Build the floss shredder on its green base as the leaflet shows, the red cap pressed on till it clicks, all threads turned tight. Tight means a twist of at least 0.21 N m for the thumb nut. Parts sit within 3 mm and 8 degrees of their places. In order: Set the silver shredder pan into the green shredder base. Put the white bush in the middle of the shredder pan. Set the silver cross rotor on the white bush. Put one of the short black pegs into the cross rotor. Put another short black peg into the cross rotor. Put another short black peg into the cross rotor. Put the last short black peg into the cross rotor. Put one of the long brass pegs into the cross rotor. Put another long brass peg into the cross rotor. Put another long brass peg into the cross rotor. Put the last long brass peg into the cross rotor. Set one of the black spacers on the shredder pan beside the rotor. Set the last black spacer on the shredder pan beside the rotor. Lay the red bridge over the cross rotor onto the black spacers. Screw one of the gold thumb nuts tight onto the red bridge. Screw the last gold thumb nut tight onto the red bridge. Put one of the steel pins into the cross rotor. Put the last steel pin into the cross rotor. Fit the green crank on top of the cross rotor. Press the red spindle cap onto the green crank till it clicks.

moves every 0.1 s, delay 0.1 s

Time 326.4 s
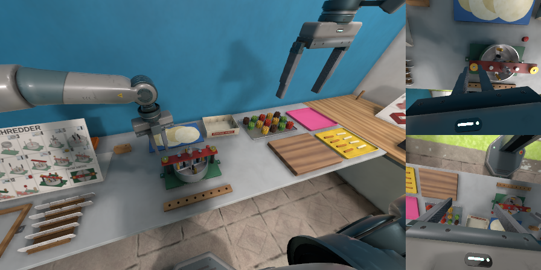C541 R574546350500600500404500473128e628484284 L453608344500600500589500546028e381524301

L442522483500503500500
L442522483
L443522483500502501500
L442521483500502501500
L443521484500503500500
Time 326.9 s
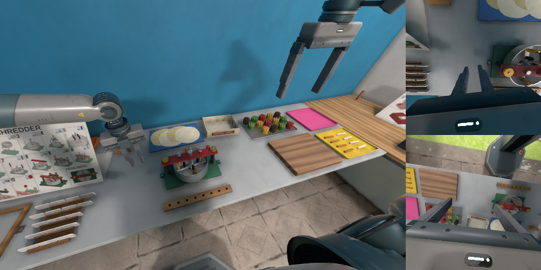C541 R574546350500600500404500473128e628484284 L427617337501600500590499543028e361531286

L446520484
L453518486500502500500e477509468
L465513489500501501500e485504477
L477508493500501501500e491503486
L488504496
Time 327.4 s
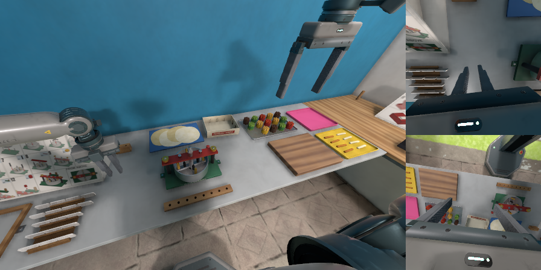C541 R574545350500600500404500473128e628484285 L405625331501600500592499540028e348537270

L495502498
hold
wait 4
L501501499
hold
hold
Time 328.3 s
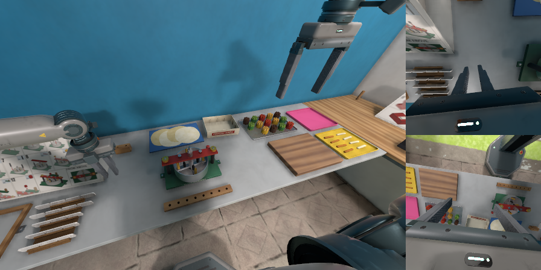C541 R574546350500600500404500473128e628484285 L401627330500600500592500540028e347538268

hold
hold
B500506500
B500518500
B500531500
B501542500
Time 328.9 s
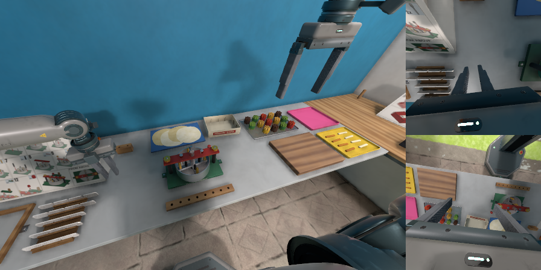C541 R574546350499600500404499473128e628484285 L401626330500600500592500540028e346538269

B501552500
B501559500
L502499500 B501561499
B501563499
B500562500
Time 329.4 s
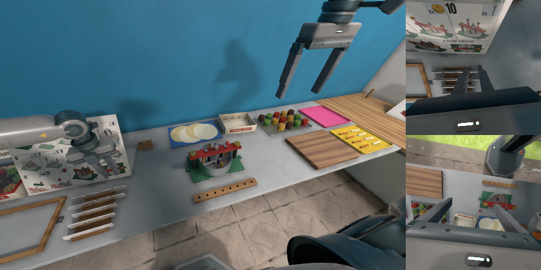C541 R574546351500600500404500473128e631484285 L401627330500600500592500540028e350538269

B500559500
B500554500
B501546500
B501536500
B500525500
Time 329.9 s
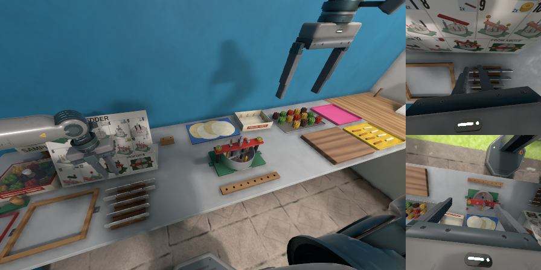C541 R574545351500600500404500473128e631484286 L402627330501600500592499540028e350538270

B500513500
hold
hold
hold
hold
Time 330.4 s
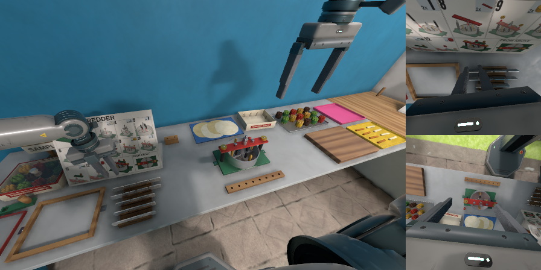C541 R574546351500600500404500473128e628484284 L401627330500600500592500540028e346538268

hold
L492501497500500500540
L484501495500500500540
L470501491500500500540
L457501486500500500540
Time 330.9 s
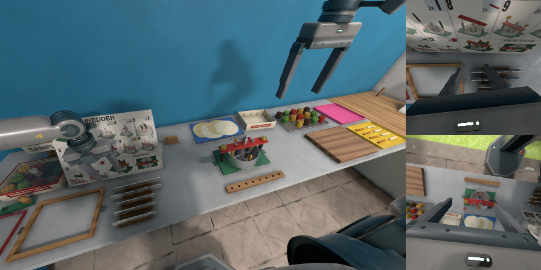C541 R574546350500600500404500473128e628484284 L396627329500600500592500540086e344539265

L444501483500500500534
L438502482e482506457
L435502481e484504456
L435502481e487503459
L435501481
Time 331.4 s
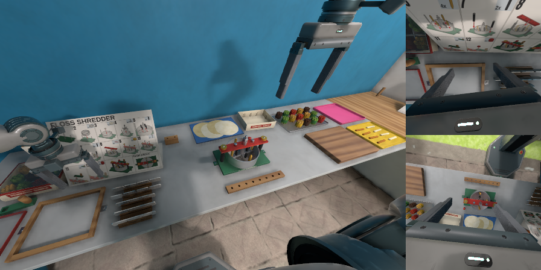C541 R574546350500600500404500473128e628484285 L372627322501600500592499540120e338541249

L436501481
L435502481
L435502481
L435502481
L436501481e497504480
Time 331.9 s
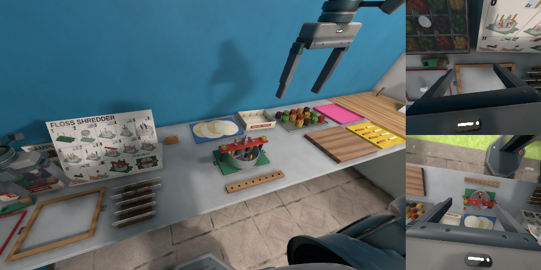C541 R574546351500600500404500473128e628484285 L343628315501600500592499540120e333545233

L436501481e498503485
L437501482e499502490
L443502483e500501492
L452501486
L467500490
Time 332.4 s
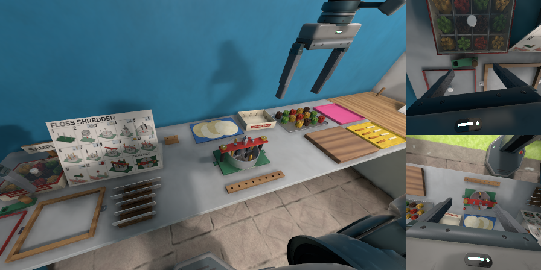C541 R574546351500600500404500473128e628484285 L313628306501600500592499540120e332547225

L480500494
L492500497
hold
L500500499
hold
hold
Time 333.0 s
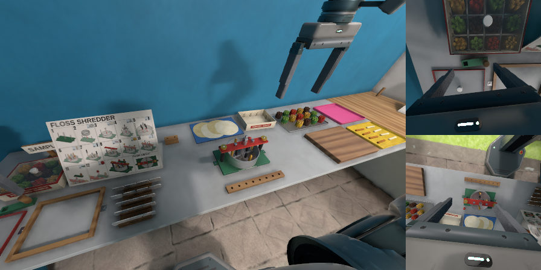C541 R574546351500600500404500473128e628484285 L307628305501600500592500540120e332547225

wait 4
L502500500
hold
hold
hold
L504504501
L506509502501500500500
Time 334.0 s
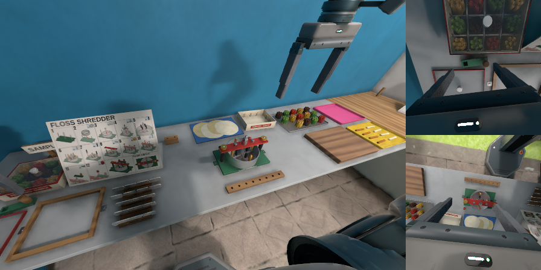C541 R574546351500600500404500473128e628484285 L308628305500600500592500540120e332547225

L505519502
L503527501
R501501499 L501533500
L501535499
L501530499
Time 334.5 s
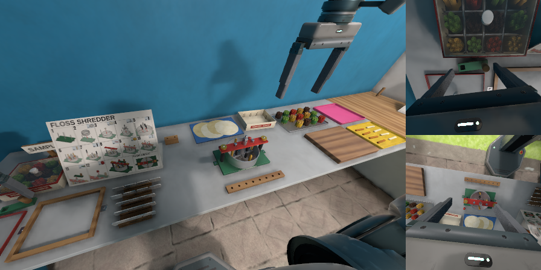C541 R574546351500600500404500473128e628484285 L309639306501600500592499540120e332549227

L501523500
L501515500
L501510499
hold
L500502499
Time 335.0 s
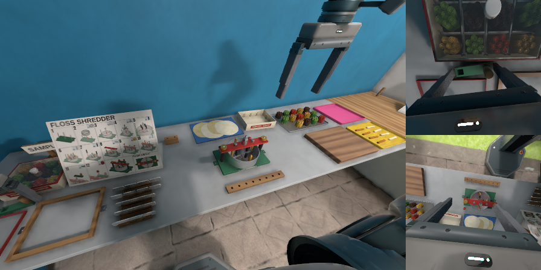C541 R574546351500600500404500473128e628484285 L309647306501600500592499540120e333552229

hold
L500500499500500501460
L501500499500500500460
L501500499500500500460
L501500499500500500490
L501500499500500500490
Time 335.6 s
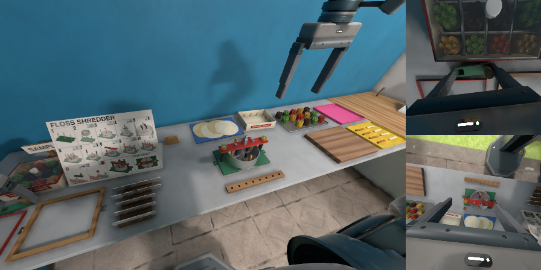C541 R574546351500600500404500473128e628484285 L309647306500600500592500540104e333553229

L501500500500500500490
hold
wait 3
L500494499
L500487499
L501474499
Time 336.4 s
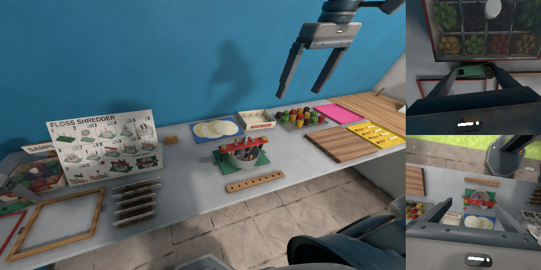C541 R574546351500600500404500473128e628484285 L309646306500600500592500540104e333552229

L501464499e500488494
L501457499e500485495
L501457499
L501467499
L501480499
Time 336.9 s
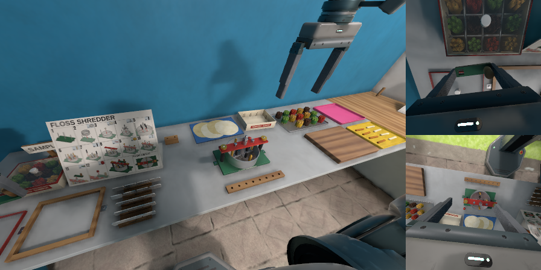C541 R574546351500600500404500473128e628484285 L309630306500600501592500540104e332548225

L501491499
hold
hold
hold
B500497500
B500491500
